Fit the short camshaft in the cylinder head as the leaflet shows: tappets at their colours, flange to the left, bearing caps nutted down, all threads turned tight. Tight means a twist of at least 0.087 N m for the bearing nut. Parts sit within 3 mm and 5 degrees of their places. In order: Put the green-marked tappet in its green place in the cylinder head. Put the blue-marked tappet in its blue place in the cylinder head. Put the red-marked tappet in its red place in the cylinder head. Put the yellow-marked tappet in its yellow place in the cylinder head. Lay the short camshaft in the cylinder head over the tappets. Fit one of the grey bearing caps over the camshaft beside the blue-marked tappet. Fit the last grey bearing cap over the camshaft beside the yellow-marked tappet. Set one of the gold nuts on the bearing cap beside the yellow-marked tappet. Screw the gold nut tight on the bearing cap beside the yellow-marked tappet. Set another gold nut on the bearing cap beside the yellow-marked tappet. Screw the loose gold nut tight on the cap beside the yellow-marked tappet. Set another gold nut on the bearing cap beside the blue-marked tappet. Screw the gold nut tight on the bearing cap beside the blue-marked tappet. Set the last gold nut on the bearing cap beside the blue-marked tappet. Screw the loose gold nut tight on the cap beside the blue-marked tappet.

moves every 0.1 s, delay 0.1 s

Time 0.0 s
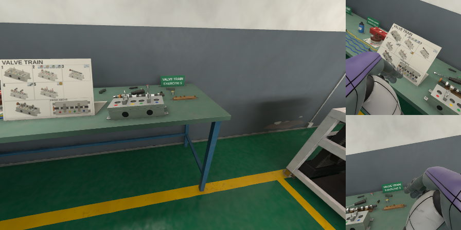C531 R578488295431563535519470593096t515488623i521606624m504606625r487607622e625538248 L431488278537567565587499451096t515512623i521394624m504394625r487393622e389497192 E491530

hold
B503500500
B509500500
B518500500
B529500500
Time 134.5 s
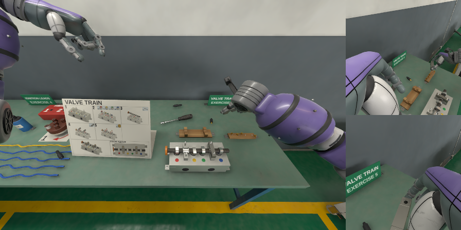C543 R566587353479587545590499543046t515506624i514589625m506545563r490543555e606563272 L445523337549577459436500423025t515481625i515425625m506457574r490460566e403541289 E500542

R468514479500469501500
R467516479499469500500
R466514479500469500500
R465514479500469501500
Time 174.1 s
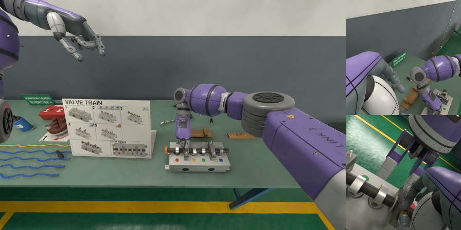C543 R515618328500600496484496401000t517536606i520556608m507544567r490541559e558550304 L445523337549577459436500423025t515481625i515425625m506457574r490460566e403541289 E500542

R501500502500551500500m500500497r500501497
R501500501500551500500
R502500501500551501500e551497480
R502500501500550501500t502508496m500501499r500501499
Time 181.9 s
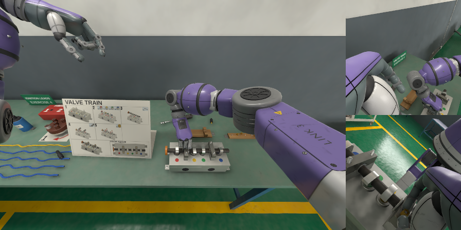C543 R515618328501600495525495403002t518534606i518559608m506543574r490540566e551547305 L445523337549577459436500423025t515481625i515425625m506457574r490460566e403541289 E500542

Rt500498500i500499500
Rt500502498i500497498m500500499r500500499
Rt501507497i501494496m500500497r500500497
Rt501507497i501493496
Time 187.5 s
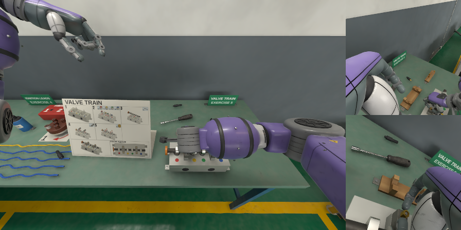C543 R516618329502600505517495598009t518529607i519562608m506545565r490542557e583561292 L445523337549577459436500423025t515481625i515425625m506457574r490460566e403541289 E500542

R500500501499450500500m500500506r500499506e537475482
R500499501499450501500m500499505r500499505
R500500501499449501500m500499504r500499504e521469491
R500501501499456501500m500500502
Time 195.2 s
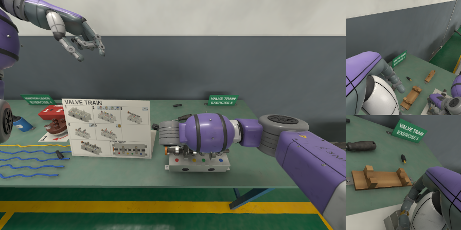C543 R516618328503600503571495570000t517535606i519555608m506545563r490543555e570562297 L445523337549577459436500423025t515481625i515425625m506457574r490460566e403541289 E500542

Rt503508496e500513494
R499499500500499500500t501504498i500496498
R499499500500497500500t499500500i500500501e502507496
R499499500500491500500t499499500i500501500e507503496
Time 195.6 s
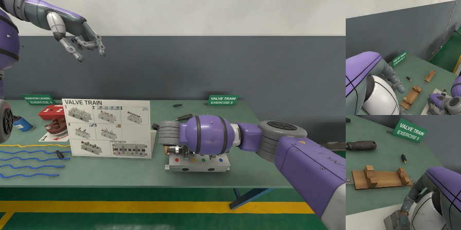C543 R516618328503600503570495571000t518535606i519556608m506545563r490543555e570566295 L445523337549577459436500423025t515481625i515425625m506457574r490460566e403541289 E500542

R500500500500484500500t500498500i500501499
R501500500500473500500t500497501i500502499
R501500501500463500500t500496500i500503499
R501500501500455500500t500496500i499508499m500499505r500498504e541478490
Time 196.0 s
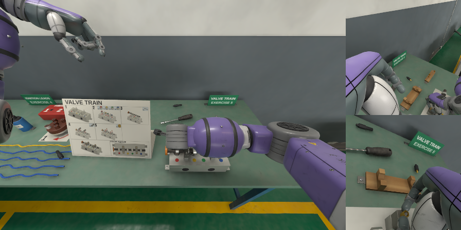C543 R516618329503600504548495588004t517532607i519558608m506545563r490543555e576566294 L445523337549577459436500423025t515481625i515425625m506457574r490460566e403541289 E500542

R500500501500452500500t501498500i499506500m500500506r500499505
R500500501499451500500m500500506r500499505
R500500501499449501500m500500506r500499506e538474482
R500500501499450501500m500499505r500499505
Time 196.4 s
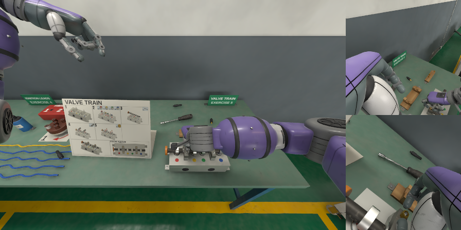C543 R516618329501600505482496598010t518530607i518565608m506544569r490542561e592557289 L445523337549577459436500423025t515481625i515425625m506457574r490460566e403541289 E500542

R500500500499450501500r500499504
R500500500499456501500m500500502e510470499
R500499502500464502500
R500499502500472501500r500500501
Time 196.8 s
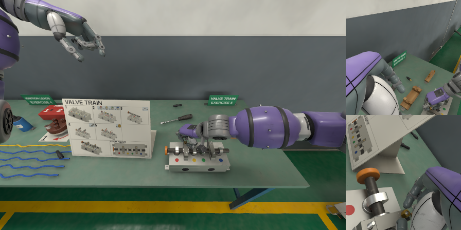C543 R516618329498600503430497571009t518530607i518565608m506543574r490541565e600546285 L445523337549577459436500423025t515481625i515425625m506457574r490460566e403541289 E500542

R500500501499474500500
R500500502500475500500
R500499503500476500500e494500505
R499500500500477500500e500522498
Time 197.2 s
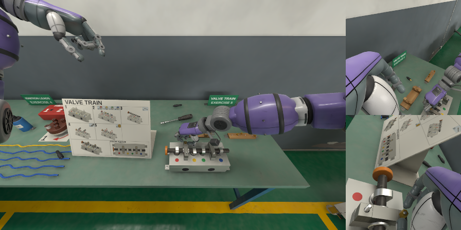C543 R516618330496600502407496536009t518530607i518565608m506544574r490541566e597535289 L445523337549577459436500423025t515481625i515425625m506457574r490460566e403541289 E500542

R499500499499476501500e501531496
R499500499500470501500e494533500
R499501499500461500500
R499500499500453500500
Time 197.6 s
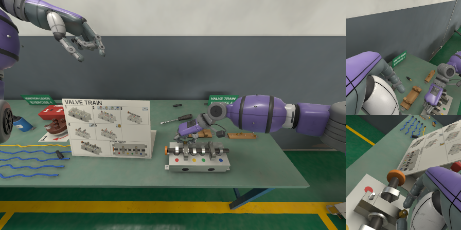C543 R515618329496600500400496498009t518530607i518565608m506544574r490541566e596545289 L445523337549577459436500423025t515481625i515425625m506457574r490460566e403541289 E500542

R498499500500450500500
R498500499500449500500
R499500499500450500500e450500522
R499501499500449499500
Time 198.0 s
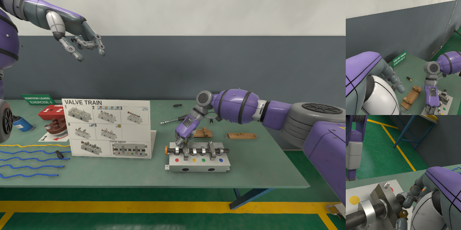C543 R515617329496600497424495435009t518530607i518565608m506544574r490541566e582552296 L445523337548577459436500423025t515481625i515425625m506457574r490460566e403541289 E500542

R499500500501449499500e447493517
R500502499501450499500
R501500500501452499500e457492509
R501500499501458498500
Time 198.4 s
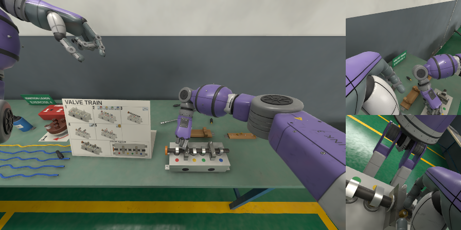C543 R514618328498600495484495401009t518530607i518565608m506544574r490541566e562551303 L445523337549577459436500423025t515481625i515425625m506457574r490460566e403541289 E500542

R501501500501467498500
R501501500500479499500
R501500501500490499500
hold
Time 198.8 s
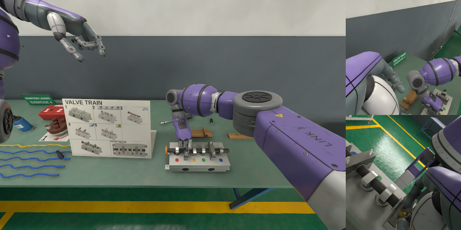C543 R515618328501600495524495403009t518530607i518565608m506544574r490541566e551549304 L445523337549577459436500423025t515481625i515425625m506457574r490460566e403541289 E500542

hold
hold
Rt499505500i500495500
hold
Rt500504500i500495500
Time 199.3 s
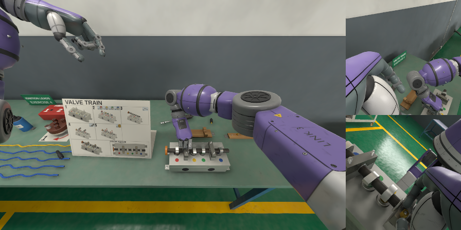C543 R515618328502600495525495403008t518531607i518564608m506544574r490541566e551549304 L445523337549577459436500423025t515481625i515425625m506457574r490460566e403541289 E500542

Ri500494500
Ri501495500
Rt500502500i501494500
Rt500499499i500498498
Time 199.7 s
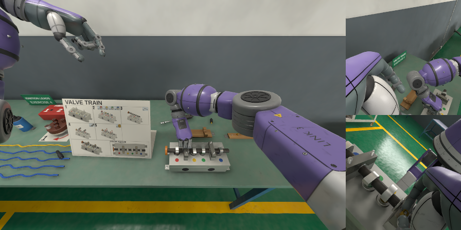C543 R515618328502600495525495403001t518534607i518557609m507544574r490541566e551549304 L445523337549577459436500423025t515481625i515425625m506457574r490460566e403541289 E500542

Rt501503497i501495496m500500498r500500498
Rt501507495i502492494m500500497r500500497
Rt501508496m500500497
R500500501500505500500t501508497i502490495m500500497r500500497
R500499501500513500500m500500497r500500497
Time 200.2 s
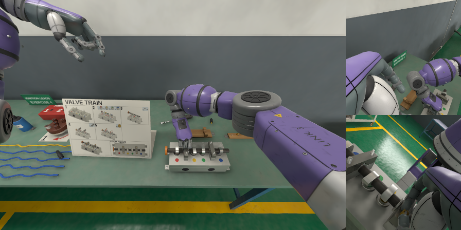C543 R515618328502600495525495403000t518536605i519556608m507544571r490541564e551549304 L445523337549577459436500423025t515481625i515425625m506457574r490460566e403541289 E500542

R500499501501525500500m500500497e517500499
R500500501501537500500m500500497r500500497
R501500502500544501500m500500497
R501500502500549501500e545502491
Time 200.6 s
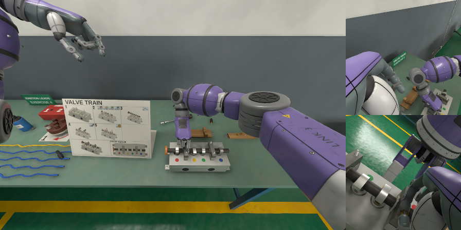C543 R515618328501600496494496400000t517536606i521555608m507544568r490541560e557550304 L445523337549577459436500423025t515481625i515425625m506457574r490460566e403541289 E500542

R501500502500550500500m500500497r500501497
R501500502500552500500
R501500501500551501500e551498480
R502499501500552501500t502508496m500501498r500501499
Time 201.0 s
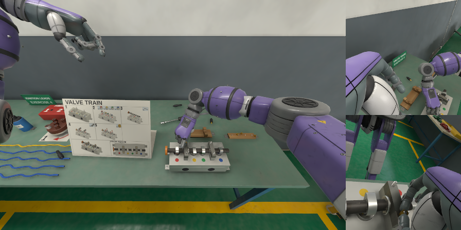C543 R515618329498600497432497427000t517536606i521555608m507544564r490541557e576551299 L445523337549577459436500423025t515481625i515425625m506457574r490460566e403541289 E500542

R502499501500550501500
R502500501500550501500e538486479
R502500500500545501500
R502499500500536501500e516475493
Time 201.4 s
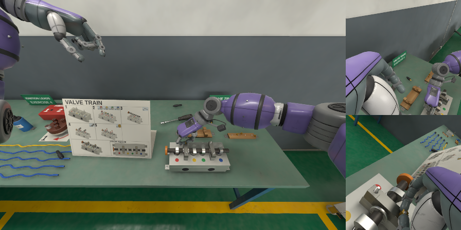C543 R515618330497600500401497489000t517536606i521555608m507545563r490542556e593547291 L445523337549577459436500423025t515481625i515425625m506457574r490460566e403541289 E500542

R501499500500527501500
R501499500501523500500e501474502
R501499499501522500500
R501500498500523501500
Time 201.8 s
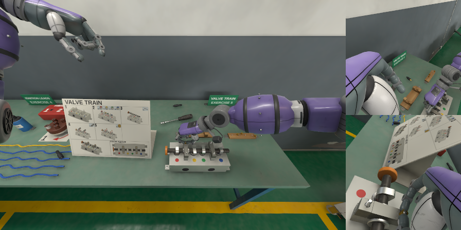C543 R515618329497600501405496532000t518536606i521555608m507545562r490542556e597537289 L445523337549577459436500423025t515481625i515425625m506457574r490460566e403541289 E500542

R500500498499525501500t503508496r500501500
R500500499500525500500
R501500499500526500500
R500500499500535500500e500527495
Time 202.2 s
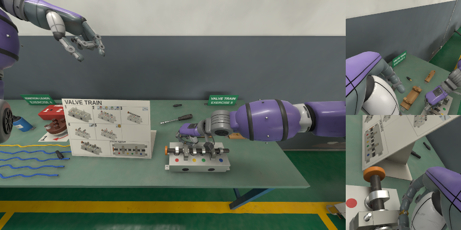C543 R516618329497600502418496557000t518536606i521555608m507545562r490543556e599540287 L445523337549577459436500423025t515481625i515425625m506457574r490460566e403541289 E500542

R500500498500545500500
R500499498501550500500
R500499498501552500500e471527514
R499499498500551499500
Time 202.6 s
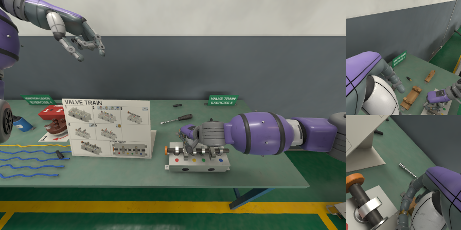C543 R516618329498600504466496594000t519536606i521555608m507545562r490543556e597552286 L445523337549577459436500423025t515481625i515425625m506457574r490460566e403541289 E500542

R499499499500551499500
R499499498500550499500e455523516
R499499499500547499500
R498499499500539499500e462513510
